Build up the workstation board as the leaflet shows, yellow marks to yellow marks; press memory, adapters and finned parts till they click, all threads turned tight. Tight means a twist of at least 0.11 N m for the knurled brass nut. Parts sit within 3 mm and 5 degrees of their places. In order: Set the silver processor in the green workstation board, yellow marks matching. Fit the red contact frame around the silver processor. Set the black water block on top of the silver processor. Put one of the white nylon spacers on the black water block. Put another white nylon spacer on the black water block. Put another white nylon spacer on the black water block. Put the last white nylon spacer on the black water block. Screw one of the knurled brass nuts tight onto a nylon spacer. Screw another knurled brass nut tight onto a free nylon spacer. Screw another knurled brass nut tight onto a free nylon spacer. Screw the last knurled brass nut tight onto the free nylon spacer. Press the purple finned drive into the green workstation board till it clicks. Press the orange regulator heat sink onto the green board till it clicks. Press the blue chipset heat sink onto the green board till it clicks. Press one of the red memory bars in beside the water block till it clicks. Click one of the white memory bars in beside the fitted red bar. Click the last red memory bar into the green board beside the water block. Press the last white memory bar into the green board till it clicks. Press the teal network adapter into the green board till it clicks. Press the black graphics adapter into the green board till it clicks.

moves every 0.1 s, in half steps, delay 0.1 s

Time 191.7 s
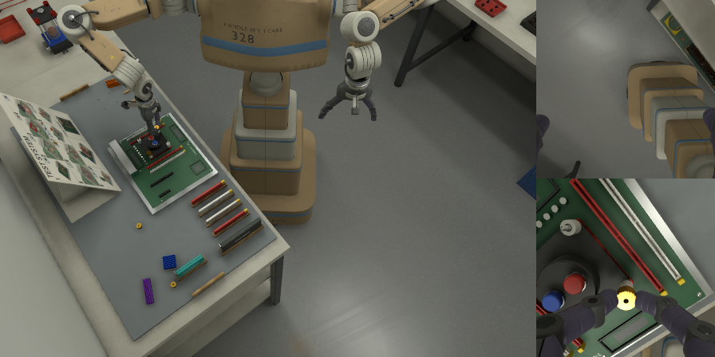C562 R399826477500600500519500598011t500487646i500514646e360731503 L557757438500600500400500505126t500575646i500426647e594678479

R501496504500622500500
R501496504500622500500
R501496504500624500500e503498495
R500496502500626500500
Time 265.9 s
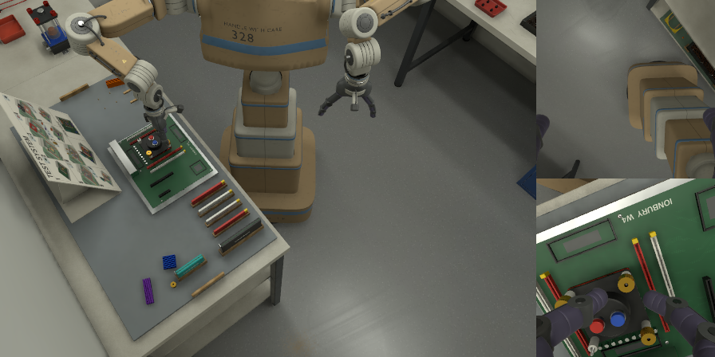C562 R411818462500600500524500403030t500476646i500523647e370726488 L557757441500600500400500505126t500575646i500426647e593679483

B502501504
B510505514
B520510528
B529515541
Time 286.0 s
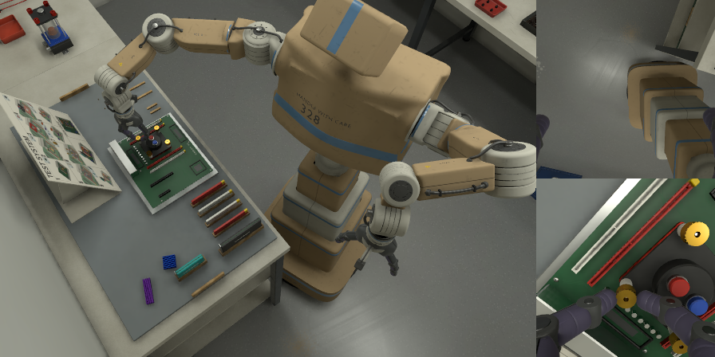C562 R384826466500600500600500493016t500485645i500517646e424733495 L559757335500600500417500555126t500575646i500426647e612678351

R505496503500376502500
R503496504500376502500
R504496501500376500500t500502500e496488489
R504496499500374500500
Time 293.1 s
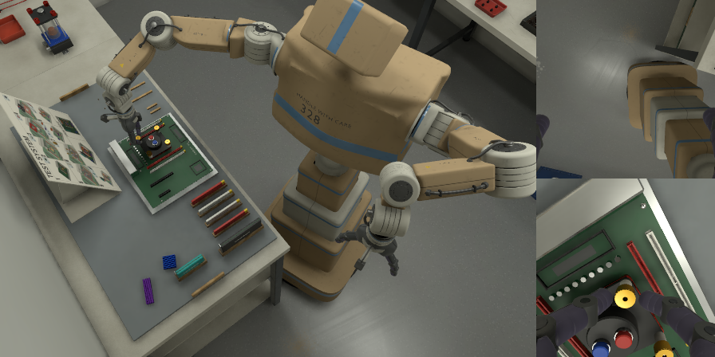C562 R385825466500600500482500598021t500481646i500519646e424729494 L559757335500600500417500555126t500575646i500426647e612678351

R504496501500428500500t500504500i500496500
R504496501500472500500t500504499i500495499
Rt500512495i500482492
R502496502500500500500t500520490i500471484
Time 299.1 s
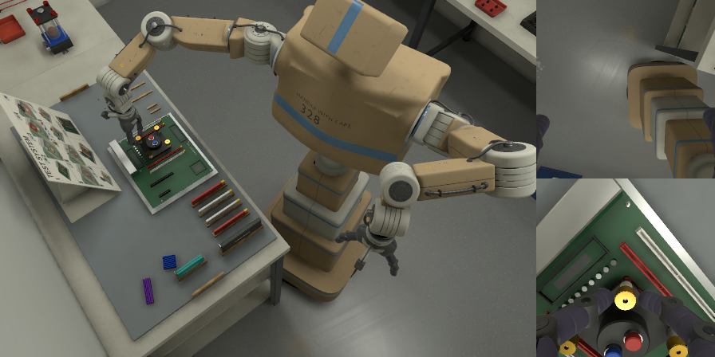C562 R385826466500600500502500600022t500481646i500519647e424730495 L559757335500600500417500555126t500575646i500426647e612678351

R502496500500386500500
R504496501500428500500t500505498i500493497
R504496501500472502500t500513494i500481491
Rt500518490i500473485
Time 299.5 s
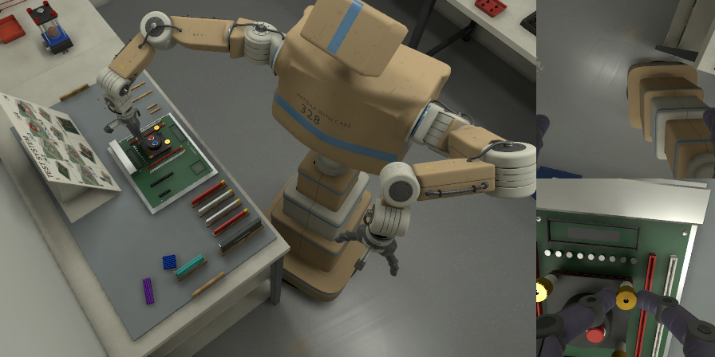C562 R385826466500600500433500575014t500485647i500515647e424729494 L559757335500600500417500555126t500575646i500426647e612678351

Rt500517491i500475487
R502494502500510500500t500519490i500472485
R502494502500550500500t500521489i500470483
R504494501500596500500
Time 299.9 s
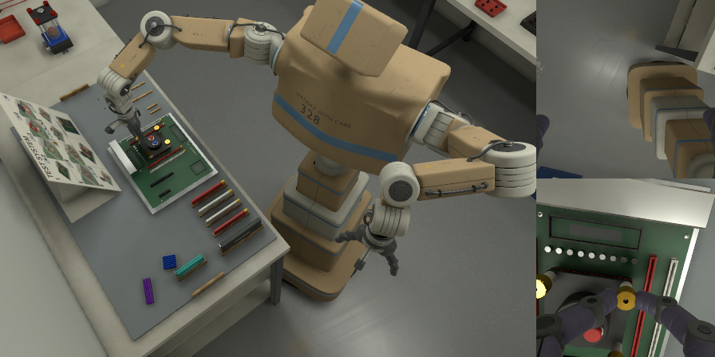C562 R385826466500600500433500574011t500486645i500513646e424729494 L559757335500600500417500555126t500575646i500426647e612678351

R504494501500616500500i500470483
R502494502500622500500
R502494502500626500500e499500492
R504494501500622500500
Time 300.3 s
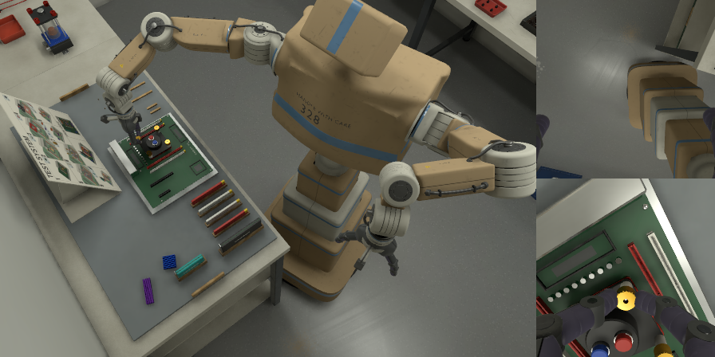C562 R385826466500600500504500600011t500486645i500513646e424731495 L559757335500600500417500555126t500575646i500426647e612678351

R504494501500622500500
R502494502500622500500
R502494502500622500500
R504494501500622500500
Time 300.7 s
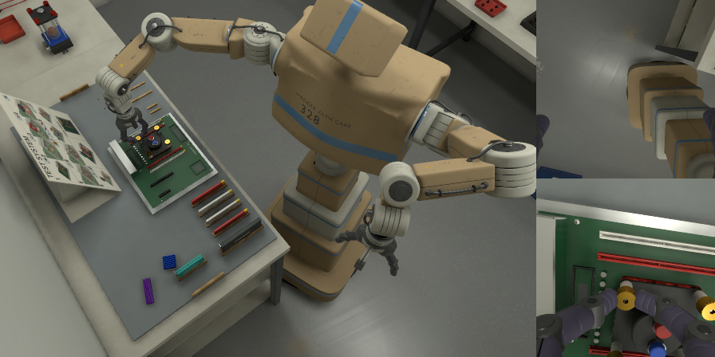C562 R385826466500600500580500560011t500486645i500513646e424732495 L559757335500600500417500555126t500575646i500426647e612678351

R504494501500624500500
R504494501500624500500
R504494501500624500500
R504494501500624498500
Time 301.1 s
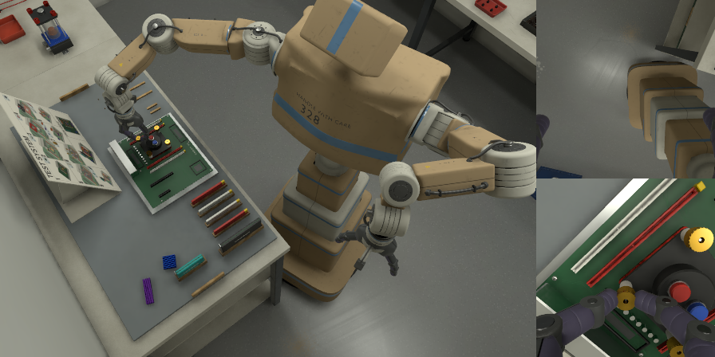C562 R385826466500600500597500476011t500486645i500513646e424734495 L559757335500600500417500555126t500575646i500426647e612678351

R504494501500622498500
R504494499500622500500
R504494499500624500500
R504494501500622500500e497502494
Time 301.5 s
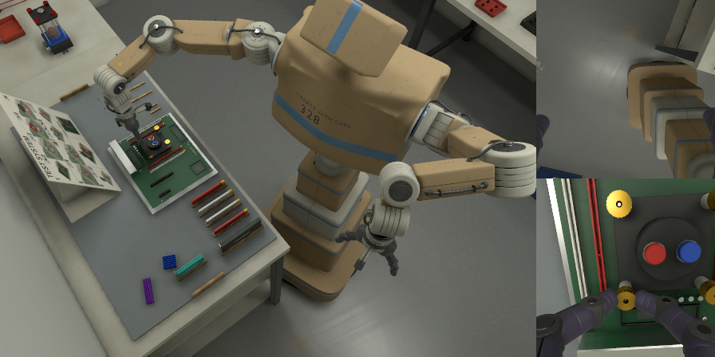C562 R385826466500600500541500409011t500486645i500513646e424735496 L559757335500600500417500555126t500575646i500426647e612678351

R504494501500626500500
R504494499500622500500
R504494499500622500500
R504494499500624500500
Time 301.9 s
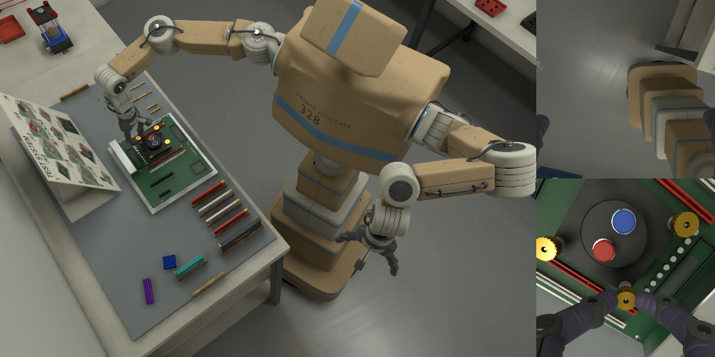C562 R385826466500600500456500410011t500487645i500513646e424736496 L559757335500600500417500555126t500575646i500426647e612678351

R502494502500626500500
R502494502500624500500
R504494499500622500500
R504494501500614500500t500516492i500476488
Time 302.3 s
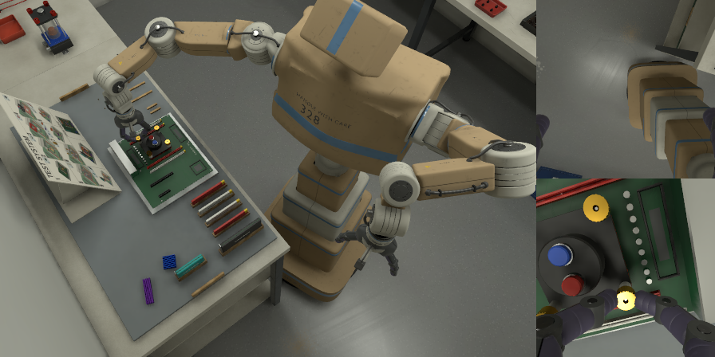C562 R385826466500600500402500479011t500486645i500513646e424738496 L559757335500600500417500555126t500575646i500426647e612678351

R502494502500578500500t500505498i500491497e499500492
R502494502500526500500t500499500i500501500
R504494499500458500500t500497500i500503500
R504494499498406500500i500503500
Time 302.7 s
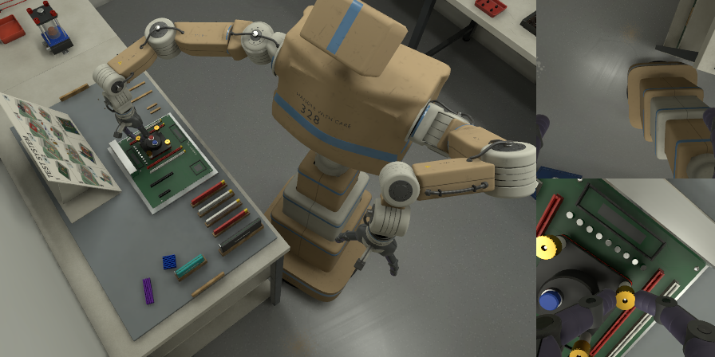C562 R384826466500600500405500532013t500485646i500514646e424738496 L559757335500600500417500555126t500575646i500426647e612678351

R504496501498380500500
R505496503500374502500
R502496502500378502500i500501500
R502496500500378500500t500499500
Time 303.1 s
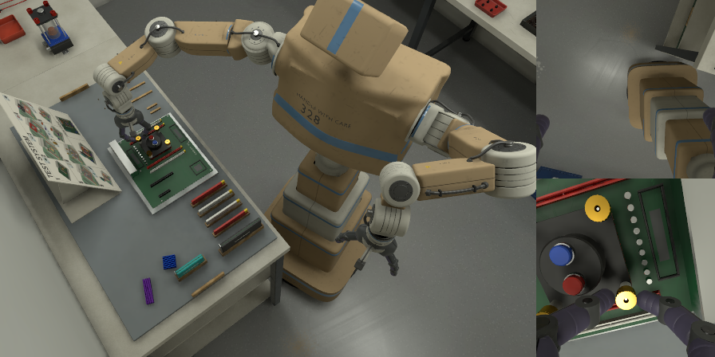C562 R385826466500600500410500457018t500483645i500517646e424737496 L559757335500600500417500555126t500575646i500426647e612678351

R504498499500378500500i500501500e496490489
R504496501500376500500
R502494502500378500500t500499500i500501500
R502496502500376500500
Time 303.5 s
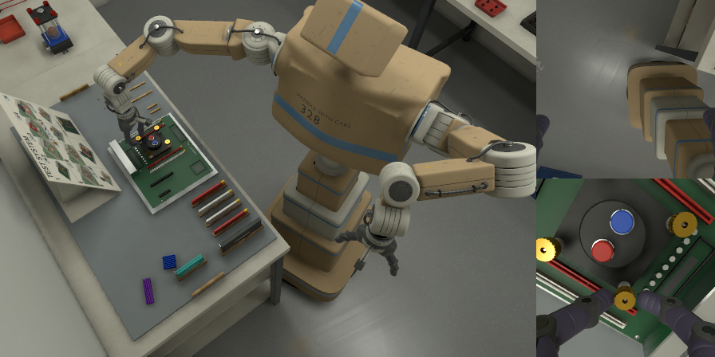C562 R385826466500600500476500403019t500482645i500518646e424736496 L559757335500600500417500555126t500575646i500426647e612678351

R504498501500376500500
R504496501500378502500i500501500
R504496499498374502500
R504496501498374500500
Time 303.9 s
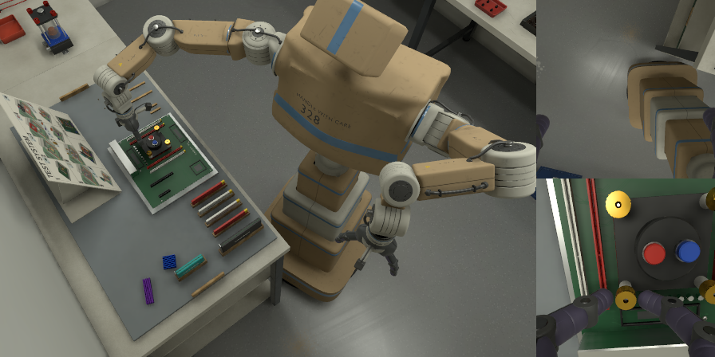C562 R385826466500600500560500420021t500481645i500518646e424735495 L559757335500600500417500555126t500575646i500426647e612678351

R502496502500376500500
R502496500500376502500
R504496499500378502500e497490493
R504496501500376500500
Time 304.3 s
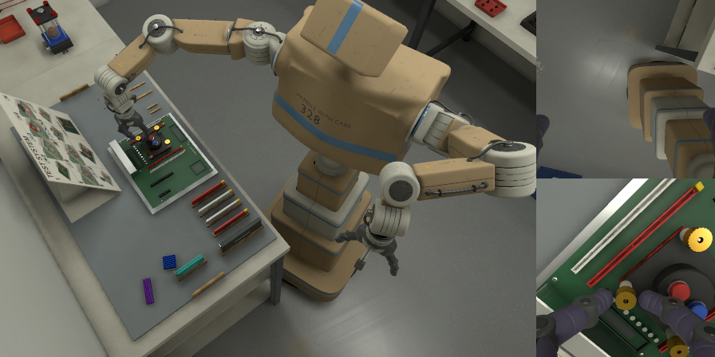C562 R384826466500600500600500497021t500481645i500519646e424734495 L559757335500600500417500555126t500575646i500426647e612678351

R502496502500376500500
R502496502498376500500
R504496499498374500500
R504496501500376502500
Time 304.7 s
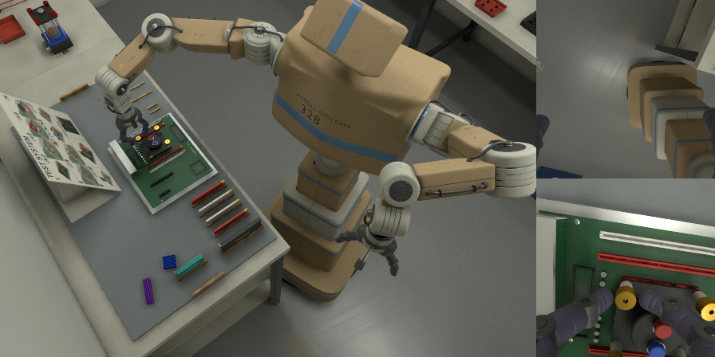C562 R385826466500600500565500576021t500481645i500519646e424732495 L559757335500600500417500555126t500575646i500426647e612678351

R502496500500374502500
R502496502500378500500t500504500i500496500e500486488
R504496499500376500500
R504494499498384500500i500496500
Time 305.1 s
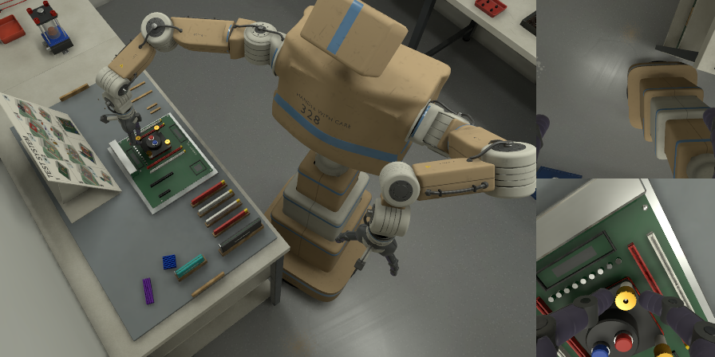C562 R385826466500600500482500598020t500482645i500519646e424730494 L559757335500600500417500555126t500575646i500426647e612678351

R502496502498426500500t500504500i500496500
R503496504500470500500t500503499i500493498
Rt500513494i500480491
Rt500521489i500470483
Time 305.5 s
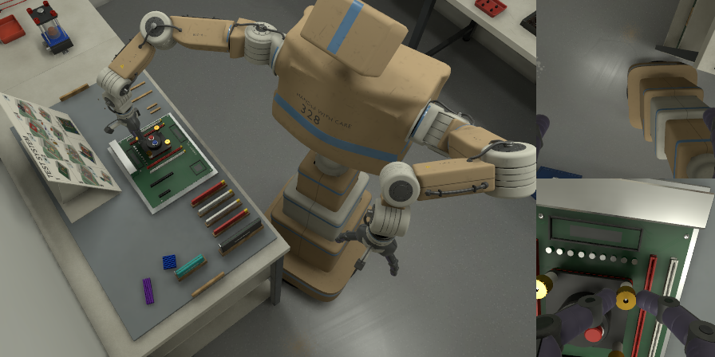C562 R385826466500600500432500573015t500484646i500516647e423729494 L559757335500600500417500555126t500575646i500426647e612678351

Rt500522489i500468482
Rt500522489
R504494501500528500500t500525487i500465479
R504496501500576500500t500526486i500464478
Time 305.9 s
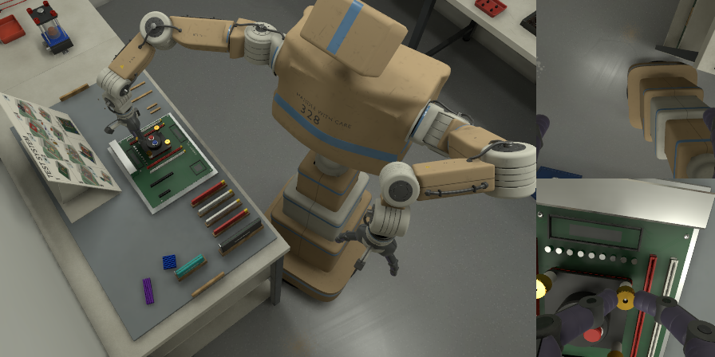C562 R385826466500600500432500573011t500486645i500513645e423729494 L559757335500600500417500555126t500575646i500426647e612678351

R504496501500610500500
R502494502500622500500
R504496501500624500500
R504496501500624500500
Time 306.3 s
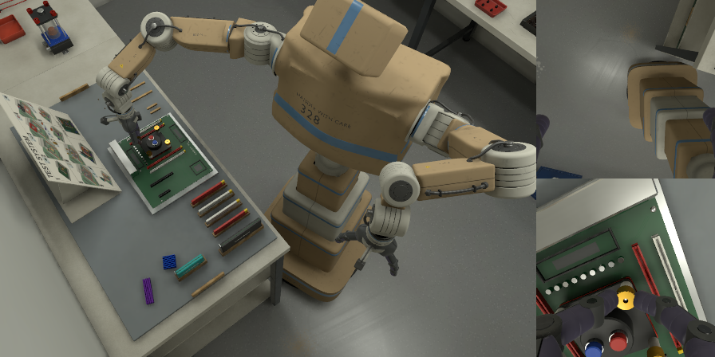C562 R385826466500600500493500600010t500486645i500513645e424730494 L559757335500600500417500555126t500575646i500426647e612678351

R504496501500624500500
R504496501500622500500
R504496501500626500500
R504496501500624500500e499504496
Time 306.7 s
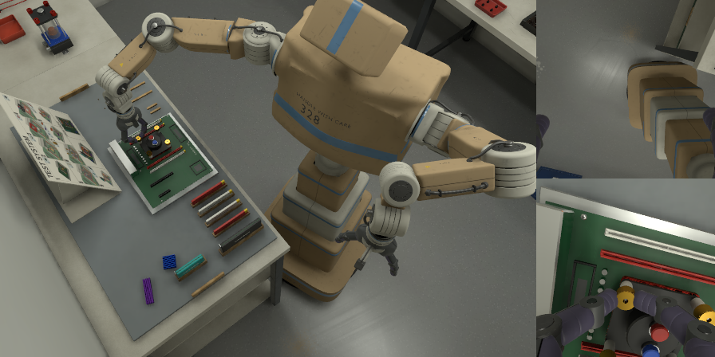C562 R385826466500600499574501568010t500486645i500513645e424732496 L559757335500600500417500555126t500575646i500426647e612678351

R504494501500624500500
R504494499500624500500
R504496499500612500500
R504496499500588500500
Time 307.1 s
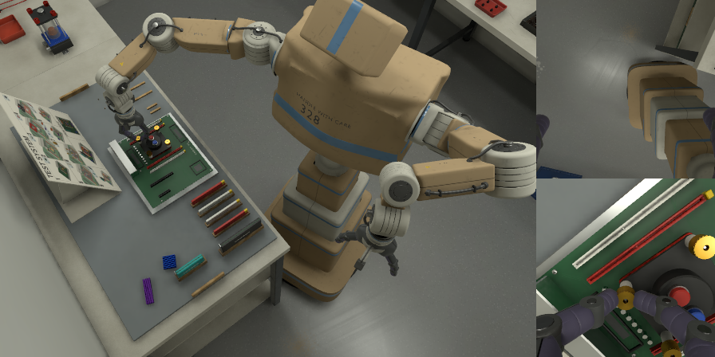C562 R385826466499600500599501485010t500486645i500513645e424733496 L559757335500600500417500555126t500575646i500426647e612678351

R504494501500570500500
R504494501500564500500
R502496502500562500500
R502496500500564500500
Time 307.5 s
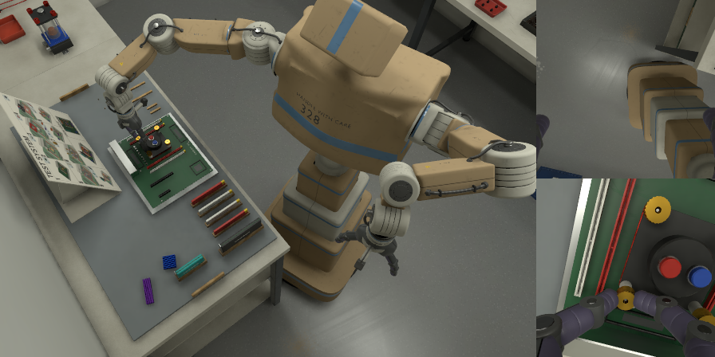C562 R385826466499600500575501434010t500486645i500513645e424735496 L559757335500600500417500555126t500575646i500426647e612678351

R504494499500562500500
R504496501498562500500e497498496
R502496502498562500500
R502494502500562500500
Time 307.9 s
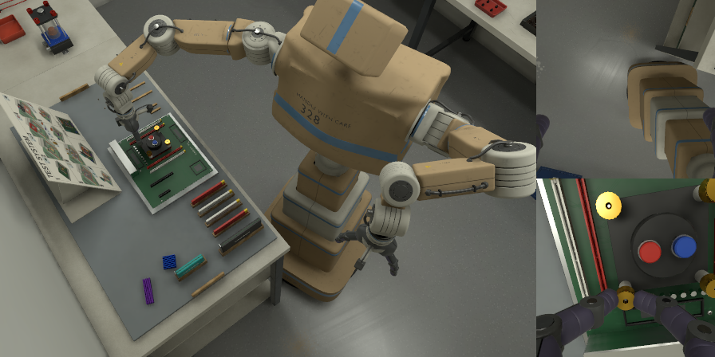C562 R385826466499600500538500408010t500487645i500513645e424735496 L559757335500600500417500555126t500575646i500426647e612678351

R504494499500562500500
R504496499500562500500
R504496501500562500500
R504494501500562500500
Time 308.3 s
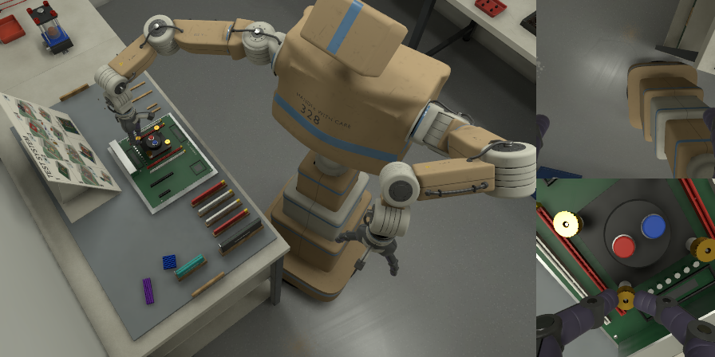C562 R385826466499600500494500400010t500487645i500513645e424735496 L559757335500600500417500555126t500575646i500426647e612678351

R502494502500564500500
R502496502500562500500
R502496502500562500500
R504494501500562500500
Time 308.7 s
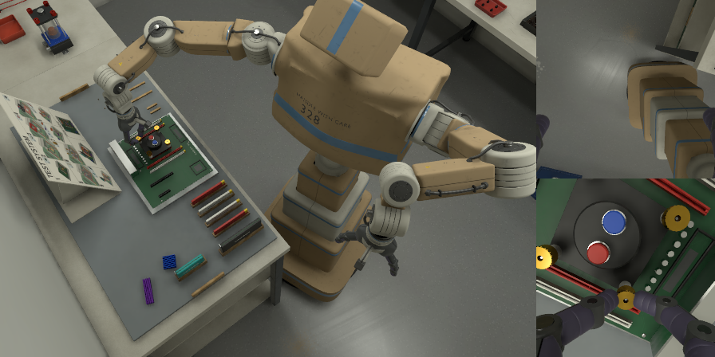C562 R385826466500600500451500413010t500487645i500513645e424736496 L559757335500600500417500555126t500575646i500426647e612678351

R504496499500562500500
R502496502500562500500
R502494502500556500500
R504496499500538500500
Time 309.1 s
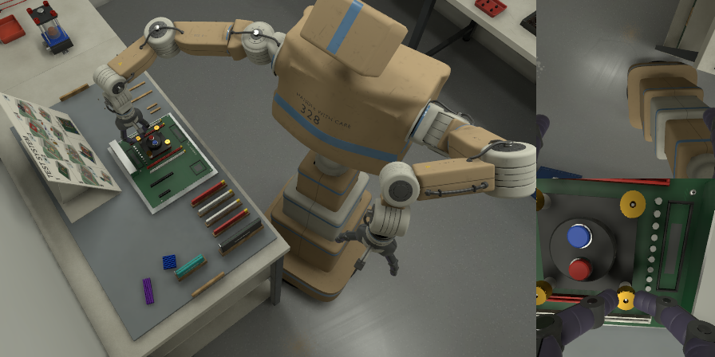C562 R385826466500600500418500443010t500487645i500513645e424737495 L559757335500600500417500555126t500575646i500426647e612678351

R504496499500526502500
R504494499500522502500
R504496501500522500500
R504496501500522500500
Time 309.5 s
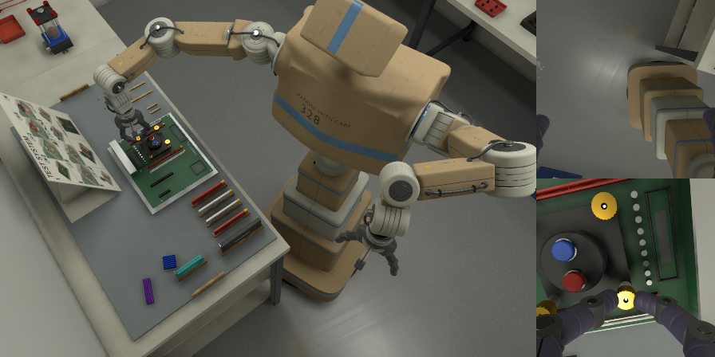C562 R385826466500600501407500463010t500487645i500513645e424738496 L559757335500600500417500555126t500575646i500426647e612678351

R504496501500522500500
R504496501500492500500
hold
hold
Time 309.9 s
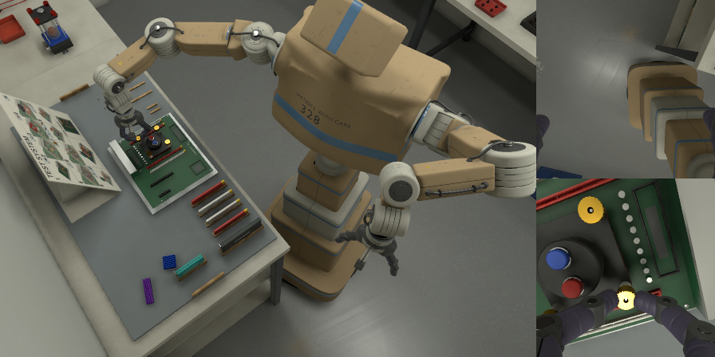C562 R385826466500600501405500470010t500487645i500513645e424738496 L559757335500600500417500555126t500575646i500426647e612678351

hold
hold
R504496501500514500500
R504496499500530500500
R504496499500536500500
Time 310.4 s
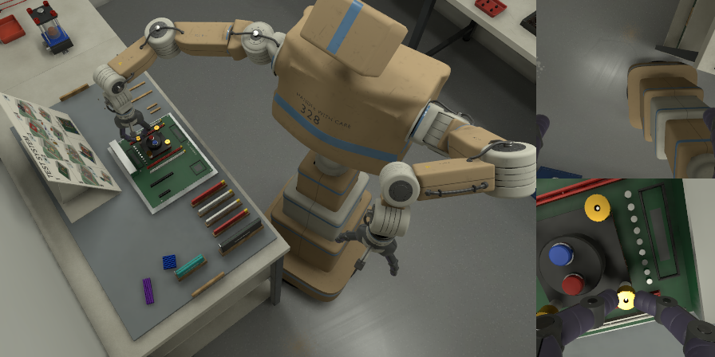C562 R385826466500600501405500469010t500487645i500513645e424738496 L559757335500600500417500555126t500575646i500426647e612678351

R504496499500534500500
R504496501500522500500
hold
hold
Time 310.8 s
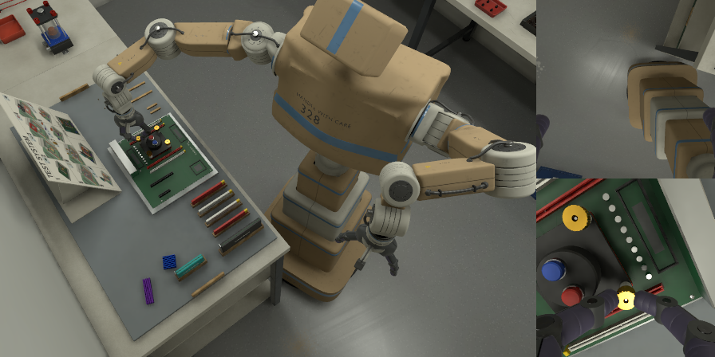C562 R385826466500600501400500491010t500487645i500513645e424738495 L559757335500600500417500555126t500575646i500426647e612678351

Rt500520490i500471485
Rt500507497i500489496
Rt500499500i500501500
Rt500497500i500503500
hold
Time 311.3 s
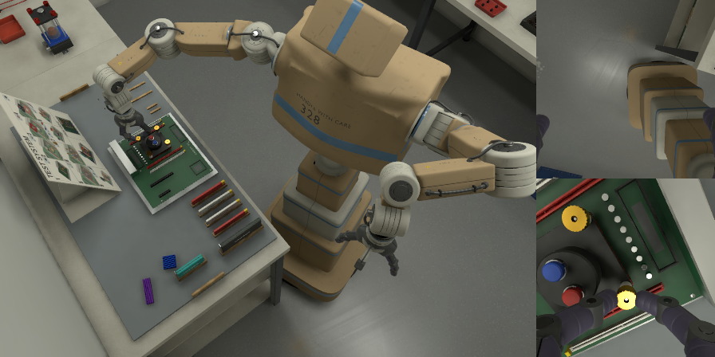C562 R385826466500600501400500491014t500485645i500516646e424738496 L559757335500600500417500555126t500575646i500426647e612678351

hold
R502496500
R502488500
R504478499
R504466501
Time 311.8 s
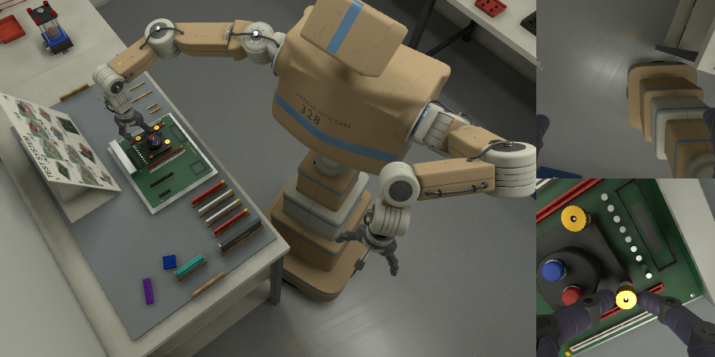C562 R385826466500600501400500492017t500483645i500517646e424738495 L559757335500600500417500555126t500575646i500426647e612678351

R504462501t500494500i500506500
R502464502t500481501i500518501
R504472501t500469501i500530501e497486496
Rt500469501i500532501e500486498
